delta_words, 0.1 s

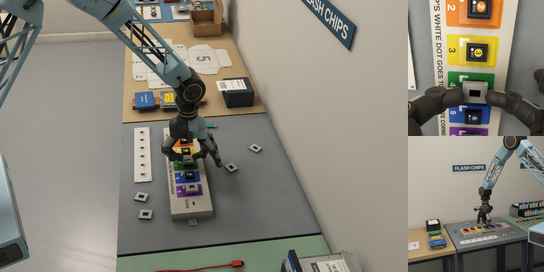R -42 838 934, -1 100 2, 99 1 14, 27, tips 0 -28 158, 30 94 176, 0 23 160, -30 96 176. Camera 899, 1 62 78, 100 -1 0

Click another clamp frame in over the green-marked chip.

R down 6 tipaway 0 close 15t500512495i500500500m500482491r500500500
